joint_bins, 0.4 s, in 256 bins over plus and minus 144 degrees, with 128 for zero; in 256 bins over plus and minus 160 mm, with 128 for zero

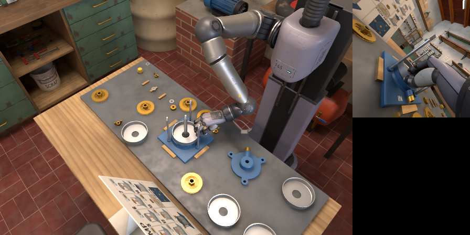R joints 110 14 44 119 -136 -98 144, 491 -82 921, 40 -29 -87, 75 -45 49, 0, tips 16 35 104, 18 48 106, 5 45 105, -11 46 103. Torso joints 784. Base. Camera 938 305 1755, -41 -47 -78, -73 68 -3

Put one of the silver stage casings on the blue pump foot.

128 128 128 128 128 128 128 45 126 120 128 128 135 128 128 136 128 128 135 128 128 128 128 128
